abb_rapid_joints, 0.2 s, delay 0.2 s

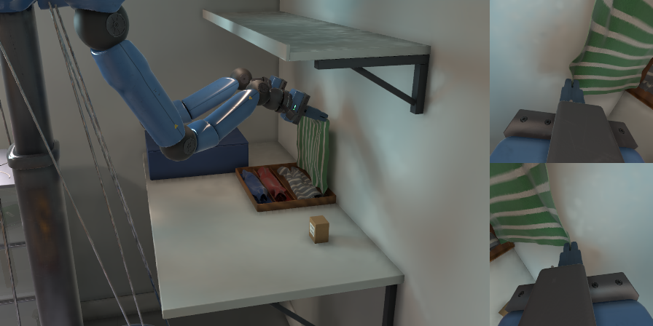R joints -30 25 86 -39 -54 -50, 717 15 287, 92 -7 -39, 39 -3 92, 2. L joints 5 18 96 12 -48 -102, 734 244 285, 92 -6 -39, -39 3 -92, 3. Torso joints 746. Base. Camera 44 -1380 709, 27 90 -35, 96 -29 -1
T_ROB_R: MoveAbsJ [-29.6,24.9,85.7,-39.0,-54.5,-50.1], vmax, fine, tool0;
T_ROB_R: g_MoveTo 1.9;
T_ROB_L: MoveAbsJ [5.5,17.7,96.5,11.8,-48.0,-101.7], vmax, fine, tool0;
T_ROB_L: g_MoveTo 2.6;
Set_torso [746.4];
Set_base [0.0,0.0,0.0];

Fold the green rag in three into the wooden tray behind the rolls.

T_ROB_R: MoveAbsJ [-30.2,23.4,86.8,-37.4,-56.8,-50.6], vmax, fine, tool0;
T_ROB_R: g_MoveTo 0.1;
T_ROB_L: MoveAbsJ [5.7,16.0,97.5,11.4,-50.2,-101.6], vmax, fine, tool0;
T_ROB_L: g_MoveTo 1.0;
Set_base [0.0,0.2,0.0];
